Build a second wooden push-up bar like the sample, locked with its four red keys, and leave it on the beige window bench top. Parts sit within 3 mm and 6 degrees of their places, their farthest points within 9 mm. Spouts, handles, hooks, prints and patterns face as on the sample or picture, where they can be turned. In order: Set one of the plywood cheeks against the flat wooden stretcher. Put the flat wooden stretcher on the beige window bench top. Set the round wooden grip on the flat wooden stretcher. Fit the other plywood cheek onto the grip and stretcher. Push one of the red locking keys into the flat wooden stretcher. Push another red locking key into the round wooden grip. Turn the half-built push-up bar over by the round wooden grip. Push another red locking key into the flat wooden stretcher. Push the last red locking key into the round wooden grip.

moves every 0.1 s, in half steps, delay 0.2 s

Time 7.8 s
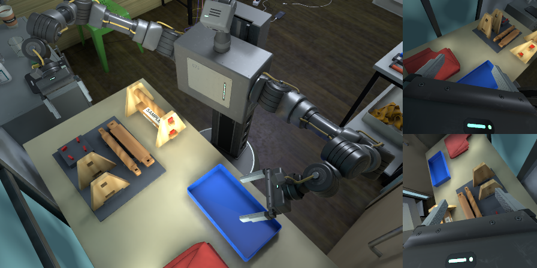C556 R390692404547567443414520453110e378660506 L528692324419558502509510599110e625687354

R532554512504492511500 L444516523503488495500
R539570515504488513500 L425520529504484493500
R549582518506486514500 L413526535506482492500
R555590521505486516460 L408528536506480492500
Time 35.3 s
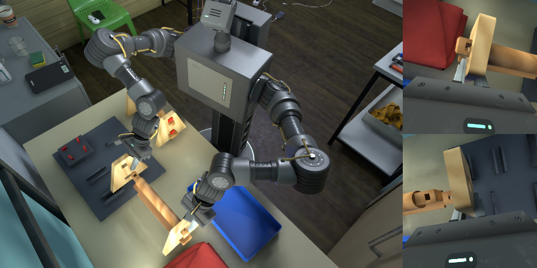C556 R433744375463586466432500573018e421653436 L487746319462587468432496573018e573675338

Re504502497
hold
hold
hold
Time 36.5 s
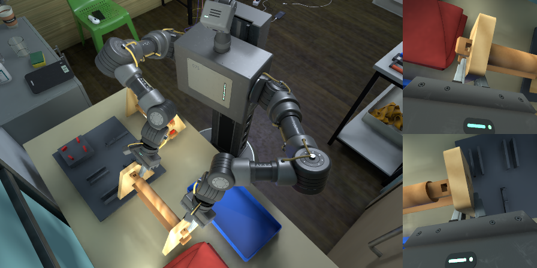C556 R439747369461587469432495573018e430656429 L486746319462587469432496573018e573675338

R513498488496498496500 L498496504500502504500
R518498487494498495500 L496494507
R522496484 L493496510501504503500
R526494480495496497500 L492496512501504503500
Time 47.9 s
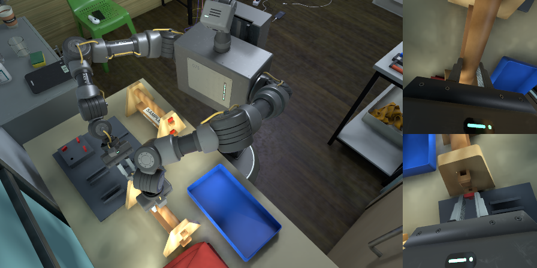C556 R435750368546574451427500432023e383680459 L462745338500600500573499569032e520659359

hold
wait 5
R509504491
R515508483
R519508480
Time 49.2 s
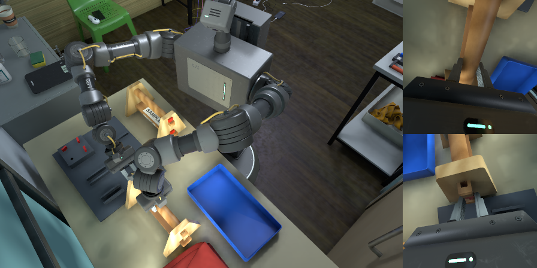C556 R438752363546574451427500432023e386681455 L462745338500600500573499569032e520659359

R501510498
R500514500502500501500
R499516502
R501520503504500502500
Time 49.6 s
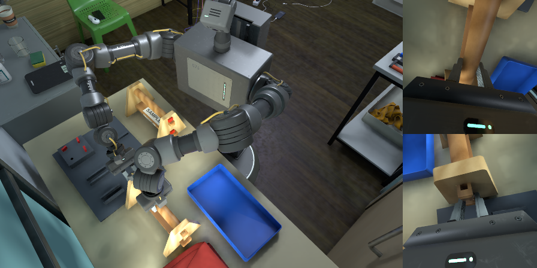C556 R439753363545575451427500432023e386682454 L462745338500600500573499569032e520659359

R501522503
R500512500502500501500
R500498500498498499510
R501494498498498499506
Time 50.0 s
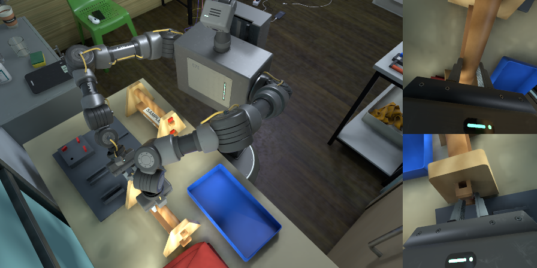C556 R439755363545575451427500432023e386683453 L462745338500600500573499569032e520659359

R501494498500500500500
hold
R500498500498500499500
R500496500492500494500
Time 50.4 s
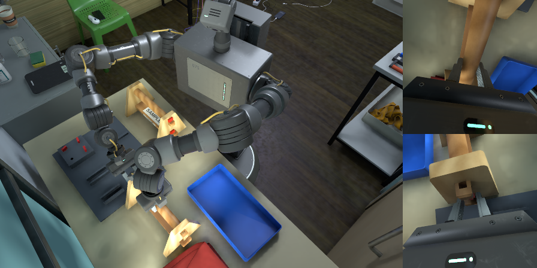C556 R439754363546574451427500432029e386683453 L462745338500600501573499569032e520659359

R500492500487500487500
R501488498480500481500
R501484498476500477500
R501482498474500476500
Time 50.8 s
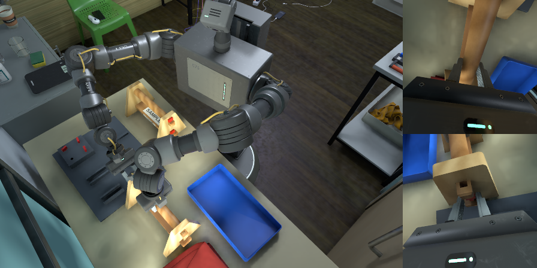C556 R439753363551566445427500432029e382688458 L462745338500600501573499569032e520659359

R501484498474500476500
R500488496474500476500e482558531
R496492489472500475500e488560523
R492494485474500476500
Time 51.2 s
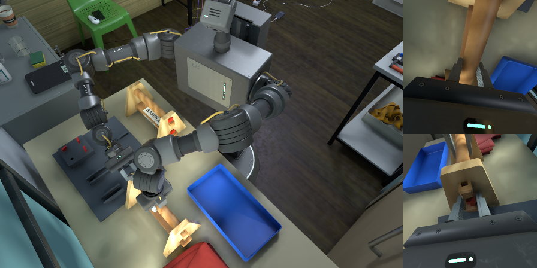C556 R439749362561545435427500432029e377700465 L462745338500600501573499569032e520659359

R488496483478500478500
R489500486484500483500
R492502489488500489500
R497508492
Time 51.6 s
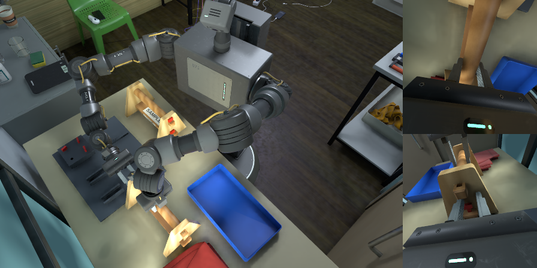C556 R437749359566525429427500432029e376711468 L462745338500600501573499569032e520659359

R501516498500500500500 L500504500
R502526501
R502532501504500502500
R500536500
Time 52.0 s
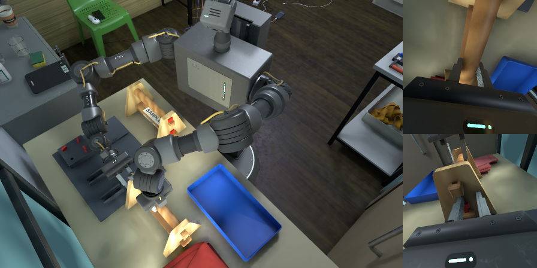C556 R437751358567522429427500432029e377714467 L462745338500600500573499569032e520659359

R500542500504500504500 L501504498
R500542500506500505500 L499506497
R500538500506500505500
R499544502510500507500 L498506495
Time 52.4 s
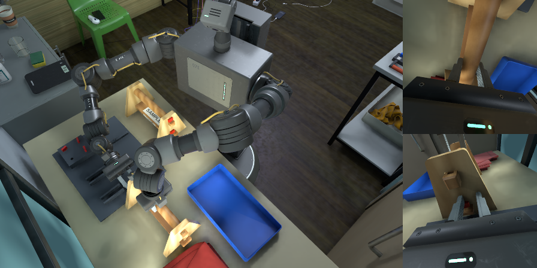C556 R437755358567522429427499432029e378716467 L462745338500600500573500569032e520659359

R499550502 L498508495
hold
hold
R497524501505500503500 L499506497
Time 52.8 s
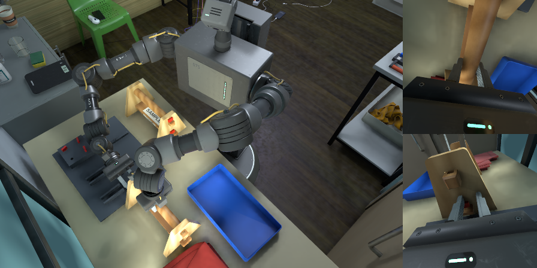C556 R437755358567522429427499432028e378717467 L462745338500600500573500569032e520659359

R496500504502500501500 L500504500
R486488515504500504500
R474478525510502512509
R461472537515506514500
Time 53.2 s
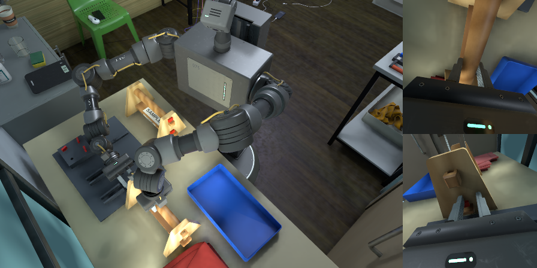C556 R435754360567521429427501432029e377717469 L462745338500600500573499569032e520659359

R452474543520514514500
R450480537519524512500e480442548
R456488529516532508500
R461494523515534505500
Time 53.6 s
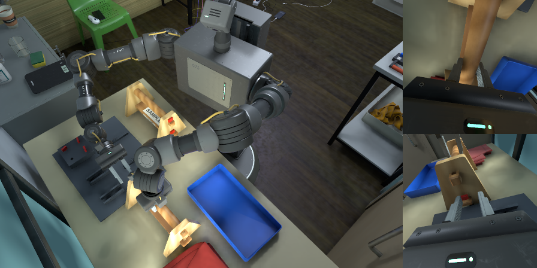C556 R427749367559534427422501437038e373708476 L462745338500600500573499569032e520659359

R460494522515536505500
R459494524515538505500
R461494525515538505500
R461494525515536505500
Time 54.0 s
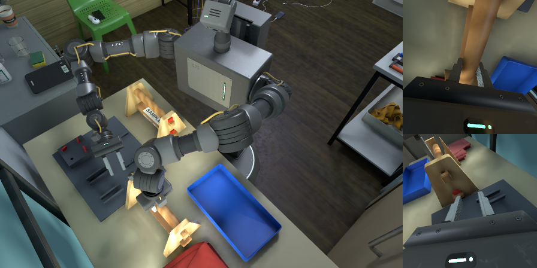C556 R418748373535546418407504462038e370699486 L462745338500600500573499569032e520659359

R459494524515536505500
R458494526515538505500e504456502
R458496526515538505500e506452496
R460498527514538503500
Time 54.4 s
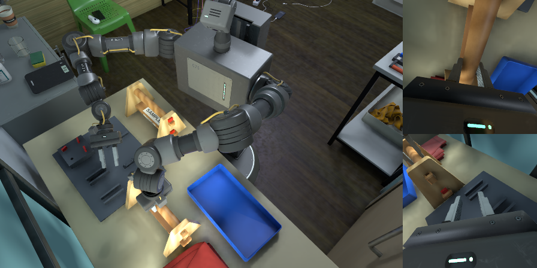C556 R409746378511555417401503488038e370692489 L462745338500600500573499569032e520659359

R461500528515538501500
R461500528514538498500
R461502528515536496500
R461504529516536495500
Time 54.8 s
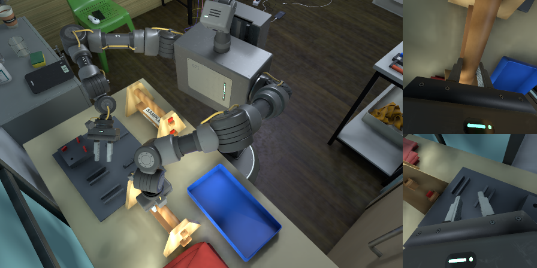C556 R402746384491562422401502512038e372685487 L462745338500600500573499569032e520659359

R462506530516538495500 L500502500
R464508531514540494500e521454468
R465506529515538492500
R464506531515538492500
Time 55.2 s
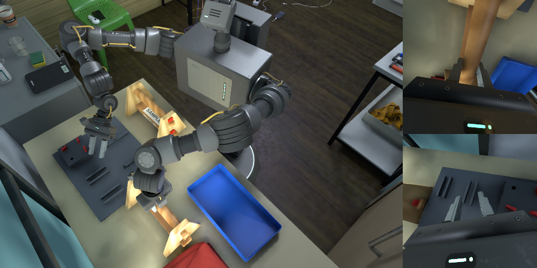C556 R393747391473571435409503541038e375675481 L462745338500600500573499569032e520659359

R463506533514538494500
R465508534514538494500
R466508532514538494500
R466512532513538491500
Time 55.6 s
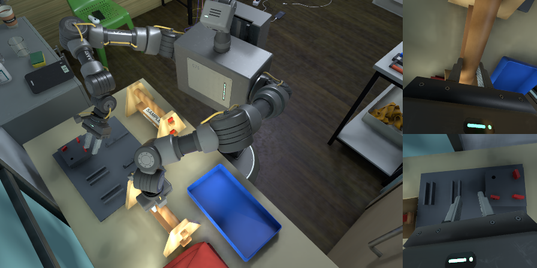C556 R386748397461578451423502564038e379669476 L462745338500600500573499569032e520659359

R467518530512536490500
R470522529509534491500
R476522526508528493500
R482516518505520494500
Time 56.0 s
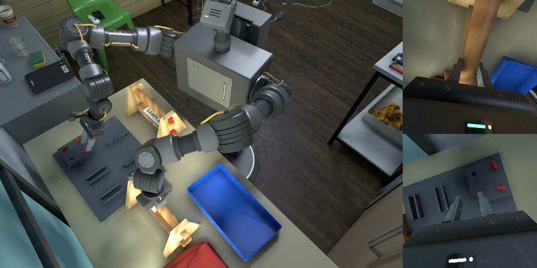C556 R379751404456584469443501582038e381668473 L462745338500600500573499569032e520659359

R490510511504512496500
R496504504501506498500
R499502502
hold
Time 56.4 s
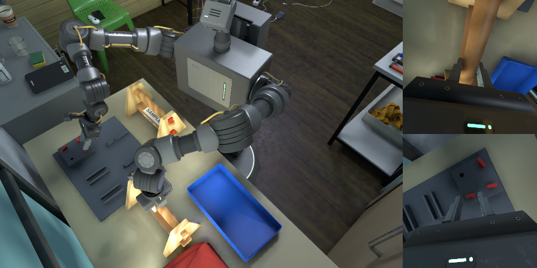C556 R376753406456587476452500587038e381669472 L462745338500600500573499569032e520659359

hold
hold
R500510500
R500520500
R500528500503498499500e500510491
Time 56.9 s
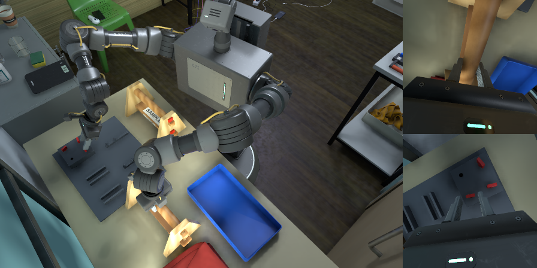C556 R376754407456586475452500588038e380670472 L462745338500600500573499569032e520659359

R501528498
R501524498500498500500
R500518500500498500500
R500510500
